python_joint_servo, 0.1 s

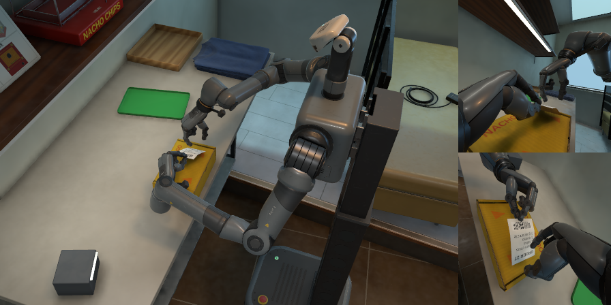R joints 44 43 -54 119 45 -77 36, 511 -19 1014, -12 -9 -99, 78 61 -15, 24, tips 17 18 124, 26 74 125, 6 43 75, -13 40 66. L joints 10 25 -4 95 111 -68 -32, 519 86 1011, -22 -87 -43, -70 45 -56, 0, tips 16 -40 122, 24 -49 124, 6 -45 64, -14 -43 56. Torso joints 752. Base. Camera -14 1153 2205, 23 -68 -70, -94 -34 2
right.servo_j([0.764, 0.750, -0.939, 2.077, 0.793, -1.345, 0.627])
right.gripper.move(0.024)
right.move_thumb(0.017, 0.018, 0.124)
right.move_index(0.026, 0.074, 0.125)
right.move_middle(0.006, 0.043, 0.075)
right.move_ring(-0.013, 0.040, 0.066)
left.servo_j([0.167, 0.439, -0.077, 1.659, 1.934, -1.179, -0.552])
left.gripper.move(0.000)
left.move_thumb(0.016, -0.040, 0.122)
left.move_index(0.024, -0.049, 0.124)
left.move_middle(0.006, -0.045, 0.064)
left.move_ring(-0.014, -0.043, 0.056)
torso.move(0.752)
base.move(0.000, 0.000, 0.000)

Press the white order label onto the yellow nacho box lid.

right.servo_j([0.788, 0.677, -0.992, 2.013, 0.778, -1.368, 0.649])
right.move_thumb(0.017, 0.019, 0.124)
left.servo_j([0.164, 0.457, -0.076, 1.632, 1.924, -1.196, -0.558])
left.move_thumb(0.020, -0.051, 0.118)
left.move_index(0.023, -0.039, 0.119)
left.move_middle(0.006, -0.045, 0.063)
